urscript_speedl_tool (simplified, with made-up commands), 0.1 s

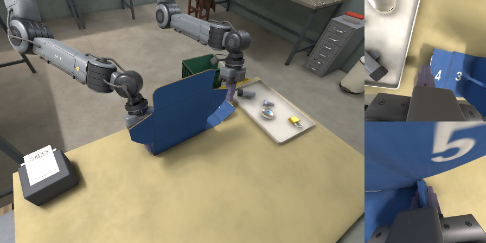R -81 529 342, 27 86 -44, -85 0 -53, 12. L 210 508 565, 3 94 -33, -82 -17 -54, 0. Base. Camera 555, 3 76 65, 100 -4 0

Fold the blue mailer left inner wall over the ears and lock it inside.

right: speedl(in_tool([0.000, 0.000, 0.000, 0.00, 0.00, 0.00]), a=5)
right: rq_move(247)
left: speedl(in_tool([0.003, 0.006, -0.004, -0.14, 0.08, -0.08]), a=5)
left: rq_move(255)
set_base([0.000, 0.000, 0.00])
